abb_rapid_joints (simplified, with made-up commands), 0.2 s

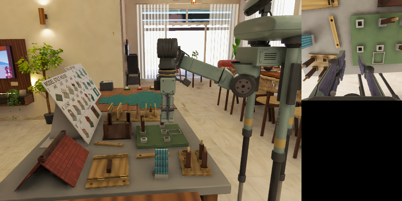R joints 26 109 -78 105 -69 97 -95, 629 227 132, 1 -1 -100, -6 -100 1, 31. Torso joints 581. Base. Camera 742 996 384, -7 -97 -24, -100 7 -2
MoveAbsJ [26.4,108.9,-77.6,104.9,-68.9,96.8,-95.0], v10, fine, tool0;
g_MoveTo 31.1;
Set_torso [581.4];
Set_base [0.0,0.0,0.0];

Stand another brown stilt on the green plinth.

MoveAbsJ [20.6,109.8,-78.6,106.4,-67.8,94.9,-87.0], v300, fine, tool0;
Set_base [-0.2,0.1,0.0];
